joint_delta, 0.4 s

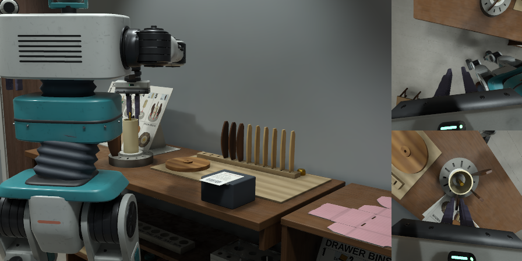R joints 85 2 -90 48 87 -86 -139, 584 -34 141, 0 0 -100, -8 100 0, 15. L joints 112 76 -86 132 111 -105 44, 300 300 308, 0 0 -100, -26 -97 0, 30. Torso joints 402. Base. Camera -1257 -539 482, 97 14 -19, 14 -99 0

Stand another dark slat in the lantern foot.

R500499499499500499500505 B500500500
